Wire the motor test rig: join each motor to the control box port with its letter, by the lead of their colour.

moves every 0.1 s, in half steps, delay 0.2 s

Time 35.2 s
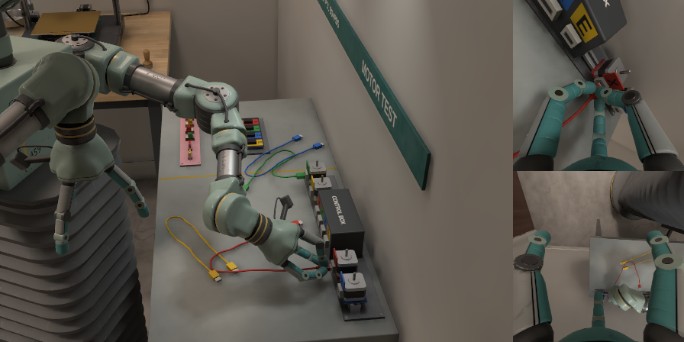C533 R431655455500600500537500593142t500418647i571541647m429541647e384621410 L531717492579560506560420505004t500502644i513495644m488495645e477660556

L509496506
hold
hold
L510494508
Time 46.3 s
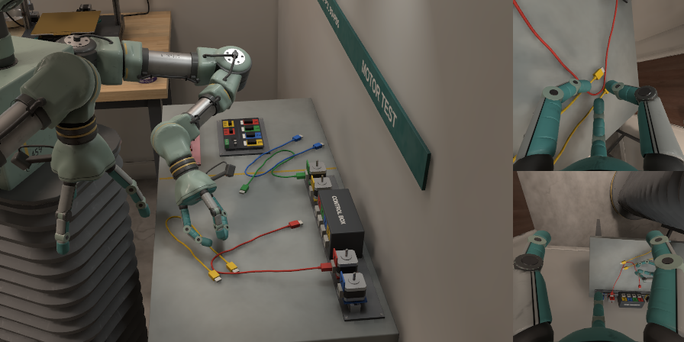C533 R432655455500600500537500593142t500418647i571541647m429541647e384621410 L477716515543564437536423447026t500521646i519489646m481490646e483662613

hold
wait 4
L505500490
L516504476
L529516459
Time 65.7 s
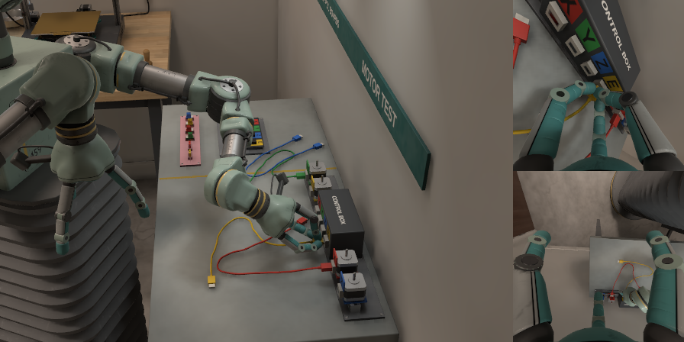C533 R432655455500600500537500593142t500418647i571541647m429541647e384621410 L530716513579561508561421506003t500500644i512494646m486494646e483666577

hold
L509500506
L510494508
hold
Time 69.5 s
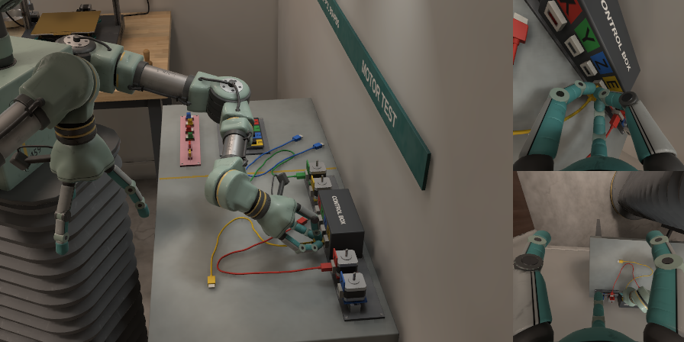C533 R431655455500600500537500593142t500418647i571541647m429541647e384621410 L531716513579561508561421507003t500500644i512494646m486494646e483666577

L510500508
hold
hold
L507498507
L507496507
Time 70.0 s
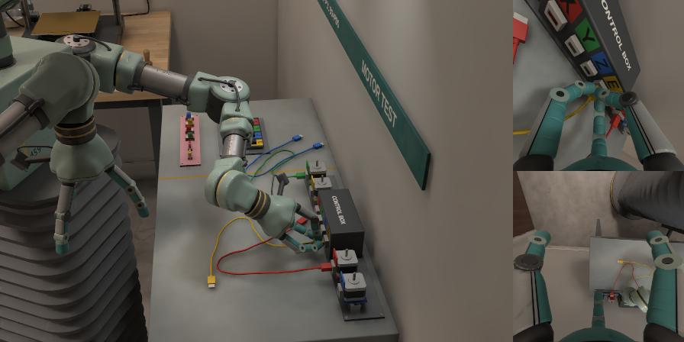C533 R431655455500600500537500593142t500418647i571541647m429541647e384621410 L531716513579561508561421506003t500500644i512494645m486494646e483666577

hold
hold
L507502507
L507506507
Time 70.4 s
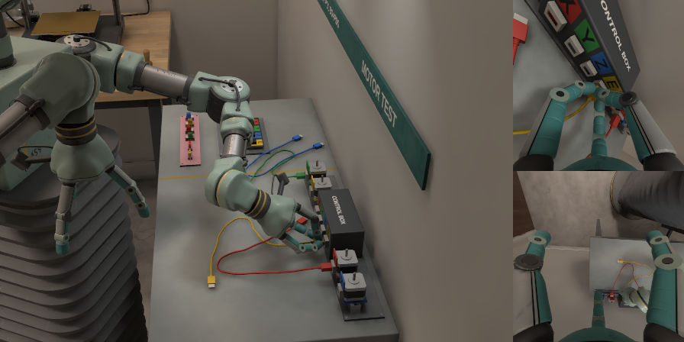C533 R432655455500600500537500593142t500418647i571541647m429541647e384621410 L531716513579561508561421506003t500500644i512494645m486494646e483666577

hold
hold
L507500507
L507496507
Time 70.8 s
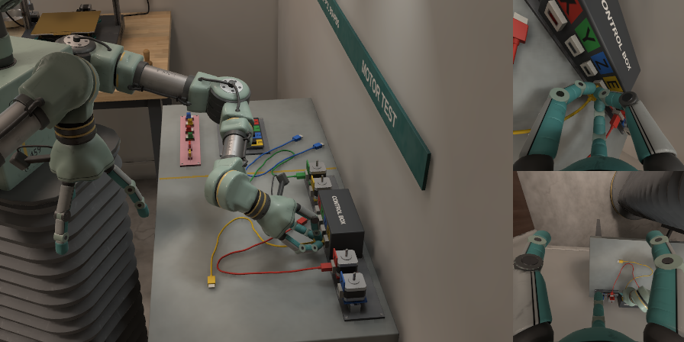C533 R431655455500600500537500593142t500418647i571541647m429541647e384621410 L531716513579561508560421507003t500500644i512494645m486494646e483666577

L507494507
L507496507
L507500507
L507506507
hold
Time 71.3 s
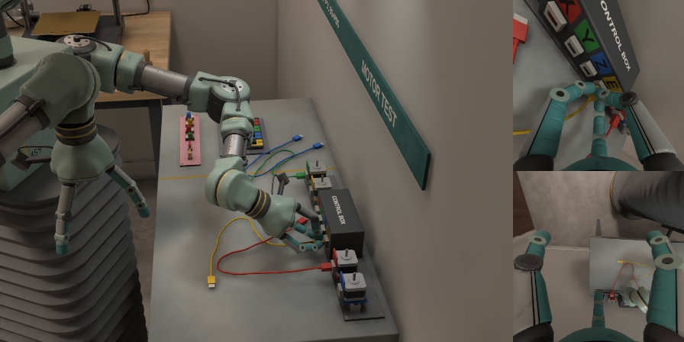C533 R432655455500600500537500593142t500418647i571541647m429541647e384621410 L531716513579561508561421506003t500500644i512494646m486494646e483666578

hold
L507502507
L509500506
Lt501497498
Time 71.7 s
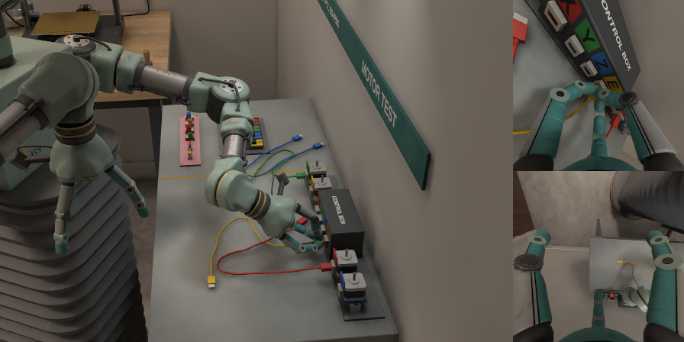C533 R431655455500600500537500593142t500418647i571541647m429541647e384621410 L531716513579561508560421507003t500500644i512494645m486494646e483666577

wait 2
L500498504t501498499i478508487m521506488e501494497
L495496503i480507488m520505489
L492496503t500499500i481506489m519505490
Li482506490m518504491
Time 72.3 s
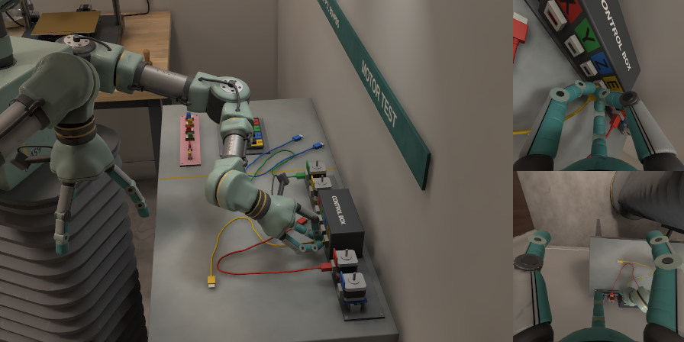C533 R431655455500600500537500593142t500418647i571541647m429541647e384621410 L531716513579561508561421507003t500500644i512494645m486494646e483666577

Lt500499500m517504491
Li483505491
Lm517504492
L495498503t500499499m516504492
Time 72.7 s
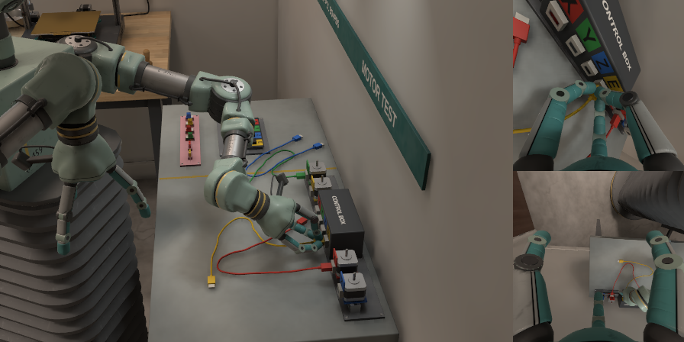C533 R432655455500600500537500593142t500418647i571541647m429541647e384621410 L530716513579561509560420507004t500501644i512495646m486494646e483665577

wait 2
L495496503t500499500i491502496m508502496
Li500499500m500499500
Lt500501500i501499500m499499500
Lt500503500i502498500m498498500
Lt500504500i503498500m498498500
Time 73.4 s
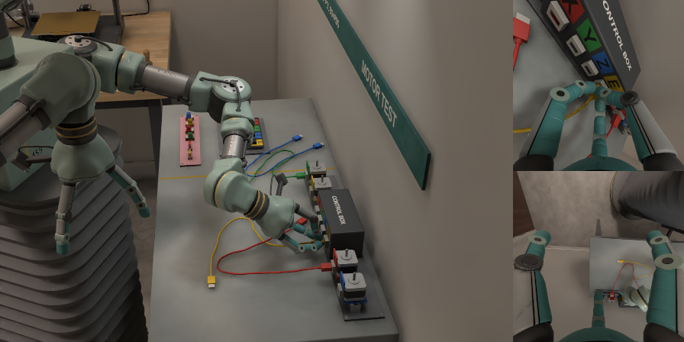C533 R432655455500600500537500593142t500418647i571541647m429541647e384621410 L530716513579560509560420507005t500502645i513495646m485495646e483665577

Lt500513501i507495500m494495500
Lt500515501m494494500
Lt500513501i503497500m497496500
Lt500507501i499499501m501499501
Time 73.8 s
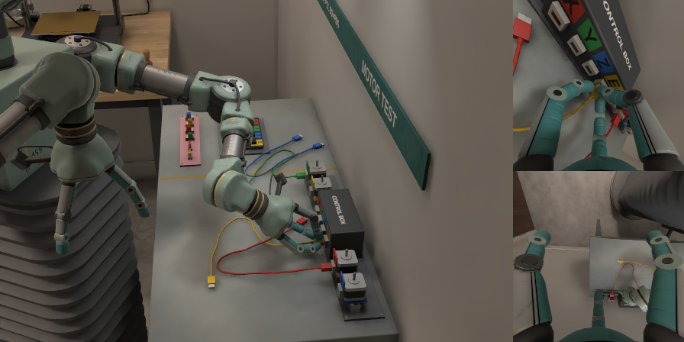C533 R432655455500600500537500593142t500418647i571541647m429541647e384621410 L530716513579561509560420507014t500507645i517492646m482492646e483665577

Li498500500m503501500
L494494501m503501500
L485492502t500501500
L472484501
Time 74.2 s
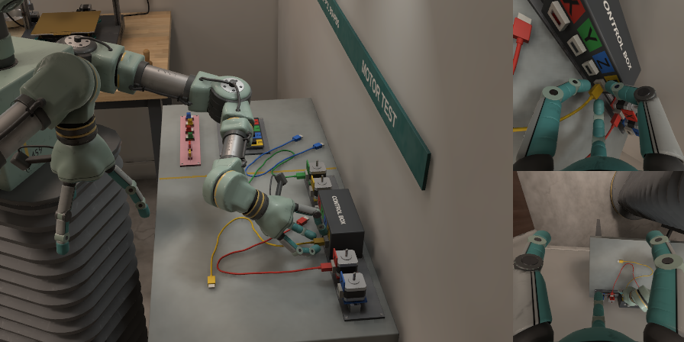C533 R432655455500600500537500593142t500418647i571541647m429541647e384621410 L530716513579561509560420507027t500520646i519489647m480489647e483665577

L461472501
L454452498
L450432498
L454428502500494500500
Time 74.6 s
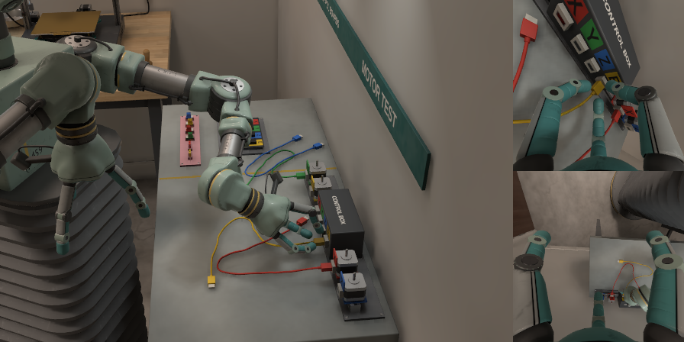C533 R432655455500600500537500593142t500418647i571541647m429541647e384621410 L527715513579561509560420507026t500521646i518489646m481489646e483665577

L463440509500486500500
L474464519499474503500
L479484527499464503500
L482500535499456503500
